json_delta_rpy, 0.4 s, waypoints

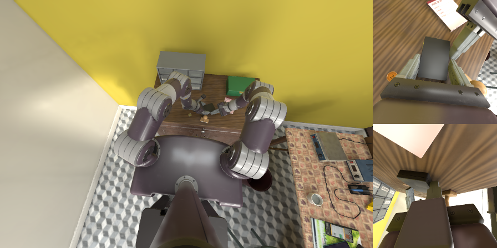R 445 -152 21, -1 63 -77, -85 -41 -33, 0. L 471 -92 32, 29 -62 -72, -89 -45 2, 71. Camera -1 4 886, 36 4 -93, 11 -99 0

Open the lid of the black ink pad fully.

{"right": {"position": {"x": -3.0, "y": -0.9, "z": 0.6}, "rotation": {"roll": 0.3, "pitch": -0.7, "yaw": -0.1}}, "left": {"position": {"x": 4.5, "y": 1.9, "z": 7.9}, "rotation": {"roll": -6.5, "pitch": 12.0, "yaw": -1.6}, "grip": 0.65}}
